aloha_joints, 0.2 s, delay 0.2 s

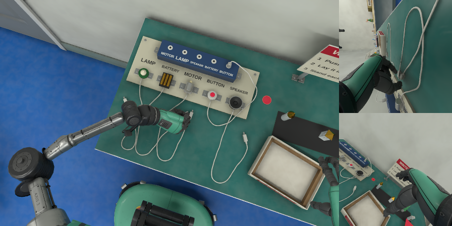R joints 111 104 -67 136 -93 62 -152, 437 -313 295, 34 6 -94, 93 16 34, 96, tips 15 -12 123, 21 106 124, 4 106 125, -13 107 122, -28 104 102. L joints 63 53 -63 106 98 -43 -98, 542 67 29, 64 -30 -71, 44 90 1, 14, tips 16 -27 124, 15 -68 125, 6 -43 74, -10 -40 66, -22 -39 59. Torso joints 185. Base. Camera 366 49 994, 17 7 -98, 31 -95 -1
[1.094, 0.919, -1.095, 1.844, 1.711, -0.750, -1.714, 0.14, 0.016, -0.027, 0.124, 0.015, -0.068, 0.125, 0.006, -0.043, 0.074, -0.010, -0.040, 0.066, -0.022, -0.039, 0.059, 1.933, 1.808, -1.167, 2.373, -1.615, 1.080, -2.654, 1.00, 0.015, -0.012, 0.123, 0.021, 0.106, 0.124, 0.004, 0.106, 0.125, -0.013, 0.107, 0.122, -0.028, 0.104, 0.102, 0.185, 0.000, 0.000, 0.000]

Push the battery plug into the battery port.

[1.064, 0.904, -1.100, 1.818, 1.707, -0.730, -1.750, 0.00, 0.016, -0.045, 0.119, 0.018, -0.051, 0.120, 0.006, -0.043, 0.071, -0.010, -0.041, 0.064, -0.021, -0.039, 0.057, 1.933, 1.808, -1.167, 2.373, -1.615, 1.080, -2.654, 1.00, 0.015, -0.012, 0.123, 0.021, 0.106, 0.124, 0.004, 0.106, 0.125, -0.013, 0.107, 0.122, -0.028, 0.104, 0.102, 0.185, 0.000, 0.000, 0.000]
